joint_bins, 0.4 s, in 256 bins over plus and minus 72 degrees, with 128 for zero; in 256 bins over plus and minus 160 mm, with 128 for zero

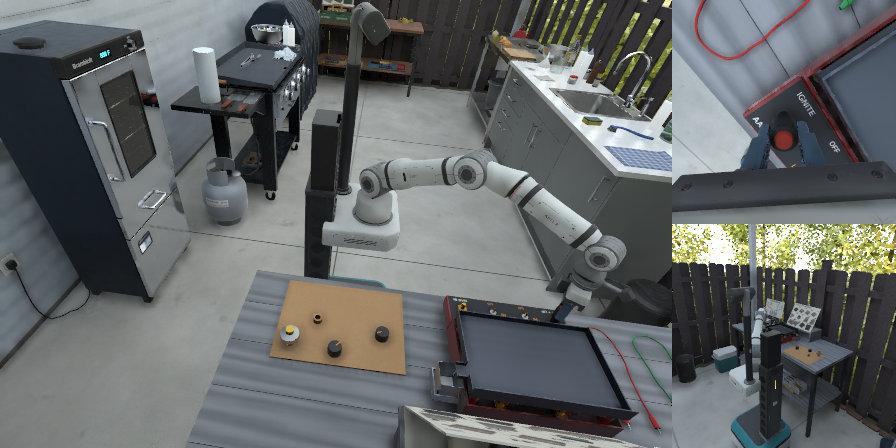R joints 43 53 51 0 76 168, 580 -488 957, 1 -1 -100, -51 -86 0, 30. Torso joints 451. Base. Camera -45 -1158 1726, -3 78 -63, 99 9 7

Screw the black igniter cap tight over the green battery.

128 128 128 127 128 116 104 128 128 128 128
